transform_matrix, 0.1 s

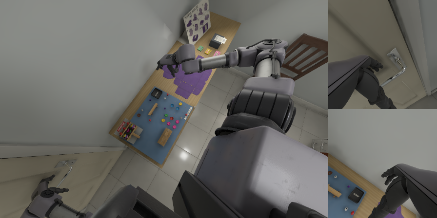R 418 -454 1181, 0 0 -100, 100 0 0, 92, tips 15 -12 123, 26 105 124, 5 85 123, -15 91 123, -38 96 106. L 592 425 1068, 0 0 -100, -100 0 0, 96, tips 15 12 123, 26 -105 124, 5 -106 125, -16 -106 122, -40 -102 103. Base. Camera 187 -45 1822, 16 -27 -95, -86 -51 0
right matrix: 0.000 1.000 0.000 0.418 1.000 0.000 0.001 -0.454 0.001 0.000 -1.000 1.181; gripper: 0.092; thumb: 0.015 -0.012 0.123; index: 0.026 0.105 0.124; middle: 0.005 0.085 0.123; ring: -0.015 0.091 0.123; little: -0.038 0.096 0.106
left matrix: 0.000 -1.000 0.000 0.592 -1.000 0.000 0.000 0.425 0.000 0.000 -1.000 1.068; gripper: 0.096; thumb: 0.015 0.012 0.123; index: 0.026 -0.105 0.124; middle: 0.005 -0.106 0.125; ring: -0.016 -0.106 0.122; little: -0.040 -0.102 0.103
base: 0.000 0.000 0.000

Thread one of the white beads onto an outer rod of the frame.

right gripper: 0.071; index: 0.026 0.104 0.124; middle: 0.005 0.043 0.079; ring: -0.011 0.039 0.070; little: -0.026 0.035 0.073
